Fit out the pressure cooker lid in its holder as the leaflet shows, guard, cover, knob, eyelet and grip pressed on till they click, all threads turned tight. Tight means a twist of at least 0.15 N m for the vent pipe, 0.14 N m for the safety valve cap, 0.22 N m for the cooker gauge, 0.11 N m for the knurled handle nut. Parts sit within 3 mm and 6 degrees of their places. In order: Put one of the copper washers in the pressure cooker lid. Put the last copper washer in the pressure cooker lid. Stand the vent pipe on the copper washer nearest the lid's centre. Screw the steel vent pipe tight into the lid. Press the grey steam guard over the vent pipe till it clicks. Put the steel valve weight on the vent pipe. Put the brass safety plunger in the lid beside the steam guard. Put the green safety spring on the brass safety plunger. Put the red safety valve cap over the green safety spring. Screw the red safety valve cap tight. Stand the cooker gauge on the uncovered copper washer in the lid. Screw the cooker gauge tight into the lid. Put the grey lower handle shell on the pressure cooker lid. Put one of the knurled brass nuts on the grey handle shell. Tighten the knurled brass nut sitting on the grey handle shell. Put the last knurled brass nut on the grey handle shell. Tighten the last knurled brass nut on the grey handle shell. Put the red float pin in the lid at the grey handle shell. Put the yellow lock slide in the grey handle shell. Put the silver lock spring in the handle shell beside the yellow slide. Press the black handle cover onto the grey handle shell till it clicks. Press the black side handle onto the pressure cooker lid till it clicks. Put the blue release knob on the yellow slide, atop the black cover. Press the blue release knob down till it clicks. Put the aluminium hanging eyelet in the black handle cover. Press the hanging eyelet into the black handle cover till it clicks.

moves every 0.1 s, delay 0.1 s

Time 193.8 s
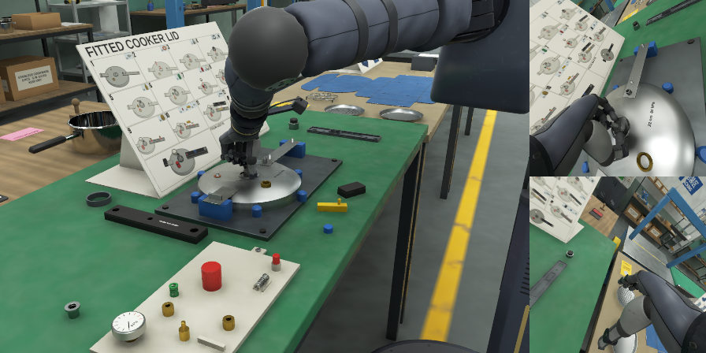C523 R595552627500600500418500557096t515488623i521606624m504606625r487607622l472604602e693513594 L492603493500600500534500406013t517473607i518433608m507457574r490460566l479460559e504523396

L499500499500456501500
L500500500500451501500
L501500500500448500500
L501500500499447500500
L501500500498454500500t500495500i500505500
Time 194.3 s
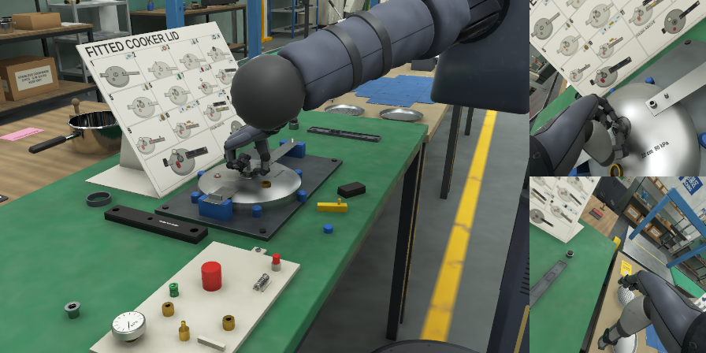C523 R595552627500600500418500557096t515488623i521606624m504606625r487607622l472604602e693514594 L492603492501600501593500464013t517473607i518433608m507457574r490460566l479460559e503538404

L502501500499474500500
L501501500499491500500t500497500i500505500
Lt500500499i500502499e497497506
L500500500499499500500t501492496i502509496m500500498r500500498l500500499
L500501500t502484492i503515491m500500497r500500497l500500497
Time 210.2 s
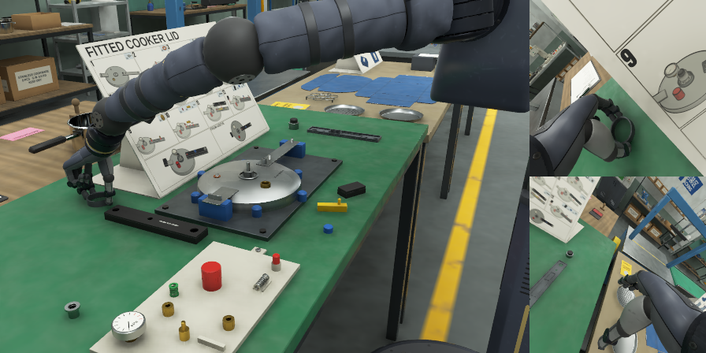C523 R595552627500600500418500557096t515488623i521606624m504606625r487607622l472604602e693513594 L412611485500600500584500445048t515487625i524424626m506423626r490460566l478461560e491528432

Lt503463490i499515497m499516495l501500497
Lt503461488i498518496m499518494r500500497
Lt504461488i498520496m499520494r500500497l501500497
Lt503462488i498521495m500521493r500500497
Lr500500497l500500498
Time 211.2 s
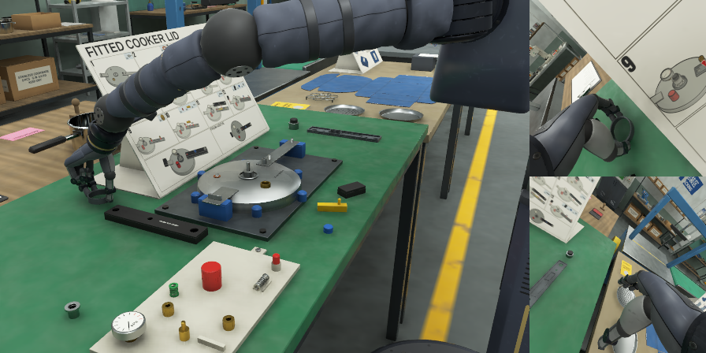C523 R595552627500600500418500557096t515488623i521606624m504606625r487607622l472604602e693513594 L413608484500600500584500445044t515483624i524425625m507424625r491460558l479460553e491525430

L544482489500503500500r499499499l500499499e509476454
L551485488500503499500e514486451
L553486489500503499500e517495454
L552486490500503500500r500498499l500499499
L552486492500504500500
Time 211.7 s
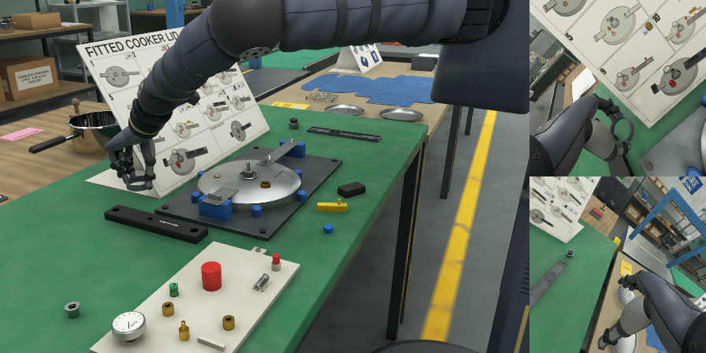C523 R595552627500600500418500557096t515488623i521606624m504606625r487607622l472604602e693514594 L439599479499600500581501441044t515483624i524425625m507424625r490459557l478459552e497515407

L553486499500504499500
L553486506499503499500
L551486513499503499500
L549487518500504499500
L549487520500504499500e497498504
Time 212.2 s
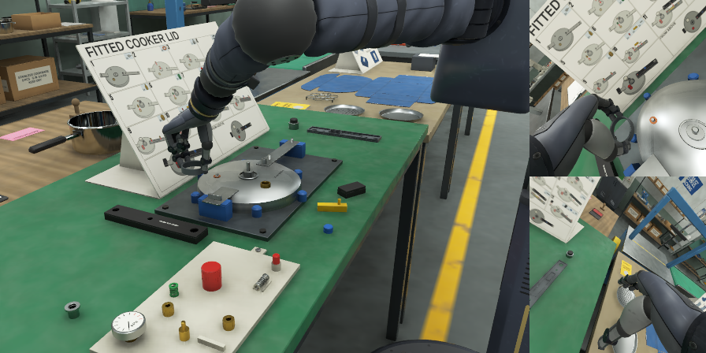C523 R595552627500600500418500557096t515488623i521606624m504606625r487607622l472604602e693513594 L467591482499600500577500436044t515483624i524425625m507424625r490457556l478458551e505514393

L548488519499503499500e494497507
L543492517500503499500e493499511
L536497514e492500513
L524505509500502500500
L512512505
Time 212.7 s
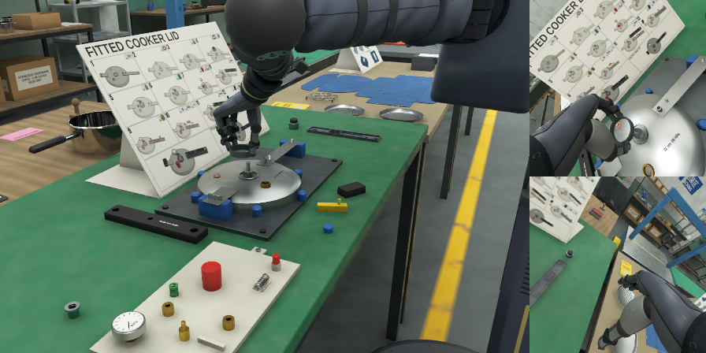C523 R595552627500600500418500557096t515488623i521606624m504606625r487607622l472604602e693513594 L490587492500600500573500432044t515483624i524425625m507424625r490457556l478458551e502514397

L504510502
hold
hold
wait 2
L499501500
L499506500
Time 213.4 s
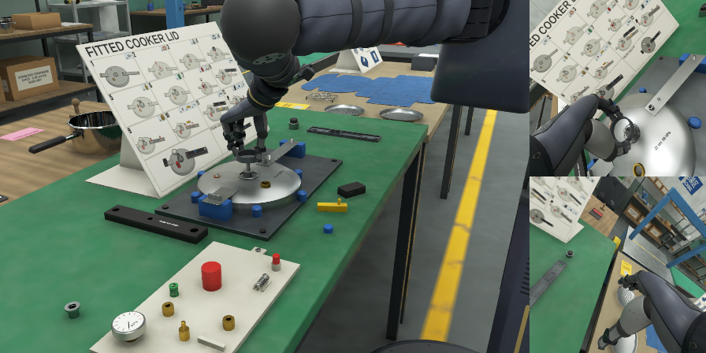C523 R595552627500600500418500557096t515488623i521606624m504606625r487607622l472604602e693513594 L492590493500600500573500431044t515483624i524425625m507424625r490457556l478458551e501515399

L500512500
L500515500
L500514500
L500512499
L500509499
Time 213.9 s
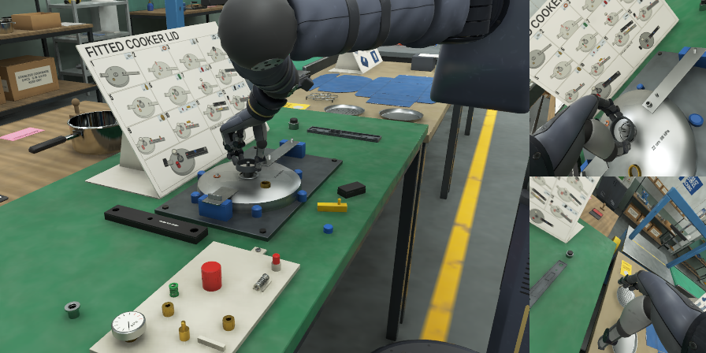C523 R595552627500600500418500557096t515488623i521606624m504606625r487607622l472604602e693513594 L492595493500600500573500431044t515483624i524425625m507424625r490457556l478458551e500517401

L501505500
hold
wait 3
L500500500
L500501500
L501503500
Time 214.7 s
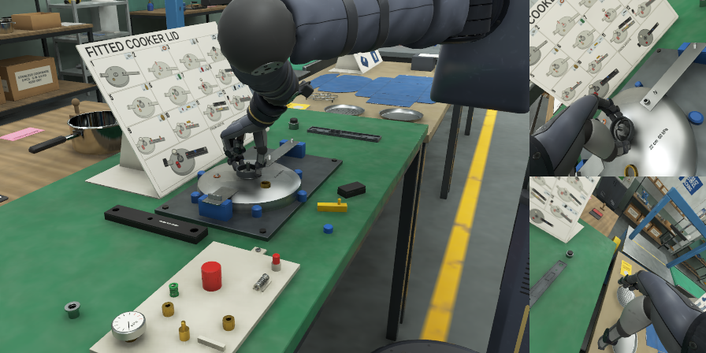C523 R595552627500600500418500557096t515488623i521606624m504606625r487607622l472604602e693513594 L492599493500600500573500431044t515483624i524425625m507424625r490457556l478458551e500519402

L501503500
L500503500
hold
hold
L500503500
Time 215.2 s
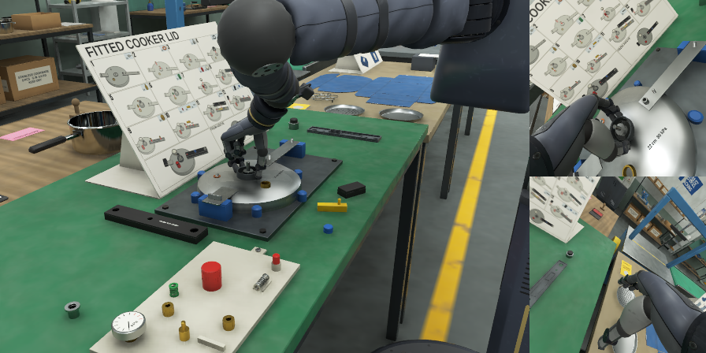C523 R595552627500600500418500557096t515488623i521606624m504606625r487607622l472604602e693513594 L492600493500600500573500431044t515483624i524425625m507424625r490457556l478458551e500519402

L500505500
L500506500
L500509499
L500510499t505461487m499519494
L500512499
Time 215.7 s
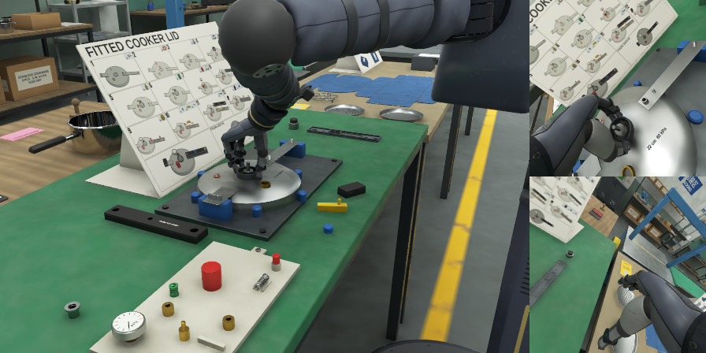C523 R596552627500600500418500557096t515488623i521606624m504606625r487607622l472604602e693513594 L492600493499600501573501431044t515484624i524425625m506425625r490457556l478458551e500520402

Lt504461487
hold
hold
L500508499
L500505499
L500503499e499497501
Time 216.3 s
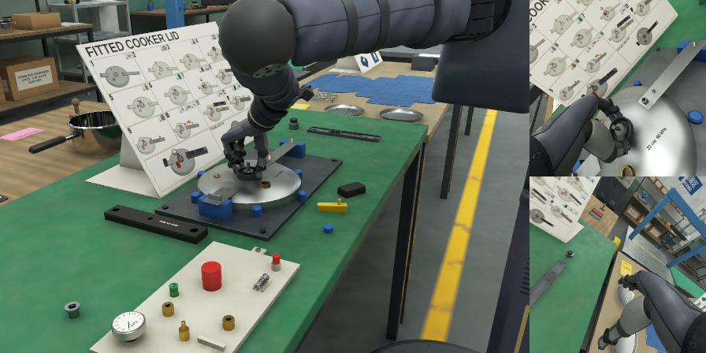C523 R596552627500600500418500557096t515488623i521606624m504606625r487607622l472604602e693513594 L492601493500600500573501431044t515484624i523426625m506425625r490457556l478458551e500520402

L500501499t503470493i499514497m500515496
L500501499t501489499i500505499m500505499
Lt500501500i500499500m500499500
Lt500502500i500498500m500498500
Lt500503500i499497500m500497500
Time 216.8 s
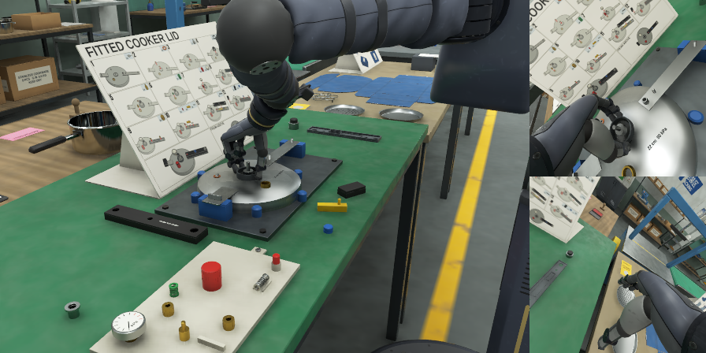C523 R595552627500600500418500557096t515488623i521606624m504606625r487607622l472604602e693513594 L492600493500600500573500431046t515485624i524424625m506424625r490457556l478458551e499519403

Lt500503500i500496500m500496500
Lt500506500i500492500m500492500r500502504l500502504
Lm500491500r500501504l500501503
Li500496500m500492500r500502507l501502506
Lt501500500r500500504l501500503
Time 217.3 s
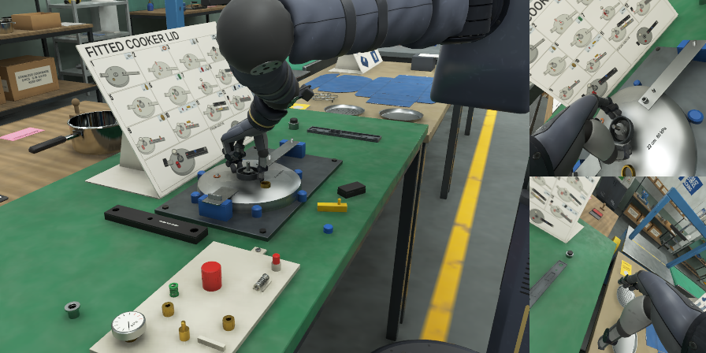C523 R595552627500600500418500557096t515488623i521606624m504606625r487607622l472604602e693513594 L492601493500600500573500431060t515491624i524416625m506416625r490459559l478460554e499519403

Lt501498500i500502500m501501500r500501506l501501505
Lt501494500i500503500r500501503
Lt500488500i500505500m500506500r500501500l500501500
Lt501482499i500508500m500508500r500500497l500500497
Lt500489499i500505500l501500497
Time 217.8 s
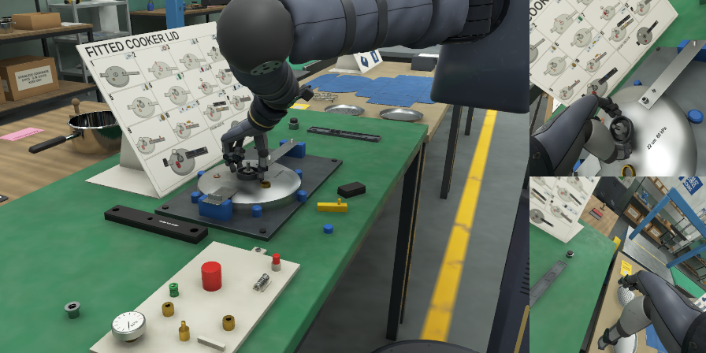C523 R595552627500600500418500557096t515488623i521606624m504606625r487607622l472604602e693513594 L492600493500600500573500431056t515488624i524418625m507415625r490460565l479461559e499519402

Lt500507500i500496500m500499500r500500502l500500502
Rr500499500 Lt500509500i500495500r500500502l500500502
Ri501500500m501500500r500480501l501492504 Lt500510500i500494500r500500502
Ri502500500m502500500r501448487l503463506 Li500498500r500500501l500500501
Ri502500500r502437457l507439486 Lm500499501
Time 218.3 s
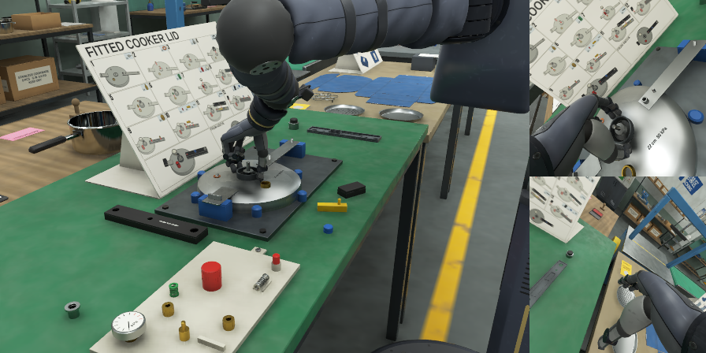C523 R595552627500600500418500557096t515488623i521606624m504606625r487601622l472603603e693513594 L492601493500600500573500431058t515490624i524416625m506417625r490460565l479461559e499519403

Rr502458447l506447460 Lt500499500i500501500
Rr502486461l505473456 Lt500497500
Rr501499487l501496474
Rr500500498l500500491
R498501500t500504501i501493501m500496500r500500497l500501495 L500499500
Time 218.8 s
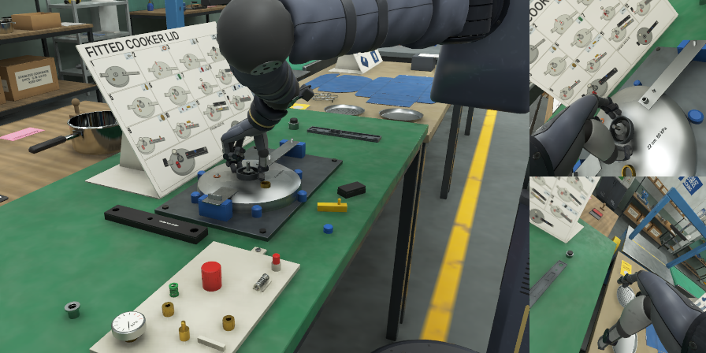C523 R595552627500600500418500557096t515488623i523606624m506606625r490540569l479538565e693513594 L492600493500600500573500431059t515491624i524416625m506417625r490460566l478461559e499519402

R490506498500499500500t500512501i501485501m500488500 L499491497m500499500
R480513496500497500500i500486501m500488500 L496480494500502500500
R469521495500495500500t500513500i500489500m500488500l500500499 L492472486500506500500
R460526494500495500500t500512500i500489500m500488500 L488467477500509499500
R457528492500495500500t500514500i500489500m500488500 L485466471500510499500
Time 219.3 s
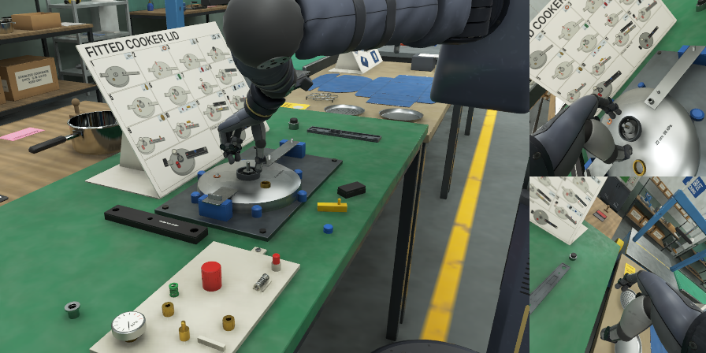C523 R587557625500600500415500553076t515501624i524590626m506593625r490540566l479539560e687513599 L490593489499600500570500428059t515490624i524417625m506416625r490460566l478461559e503515396

R456528492500494500500t500512500i500495500m501488500 L484466469500511500500
R456528492501494500500t500504500i500495500m501495500 L484466469500512500500
R456528493501494501500t500503500m500496500 L484466469500512500500
R456529493500494501500t500502500 L484466469499511500500
R456529493500494501500t500512499i499493499m500493499r500501498l500500498 L484466469499511500500
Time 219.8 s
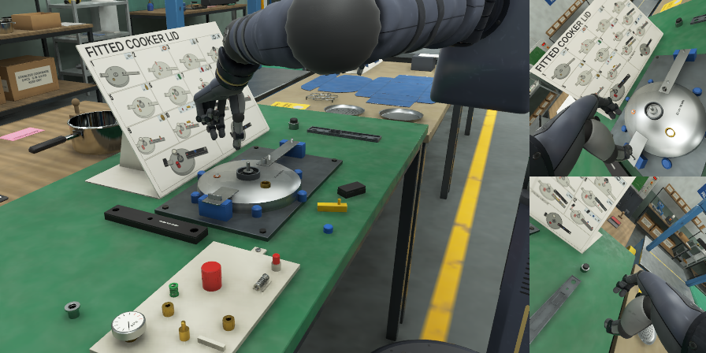C523 R563573621501600500410501543050t515514624i524578626m507579625r490540566l479539560e665516611 L482573472500600500554500416059t515490624i524417625m506416625r490460566l478461559e521515376

R456528493500494501500t500502500i500498500m500498500r500501500l501500500e456510510 L484467470500512499500
R456528493501494500500t500498500i500501500m500501500e455510507 L485469471500511499500e510506493
R456528493501494500500r500500501l500500501e455513504 L486473474499510500500
R458528493500494501500e457513501 L489479478499508500500
R463525495500495501500t500499500i500501500e462514498 L492487484500506500500
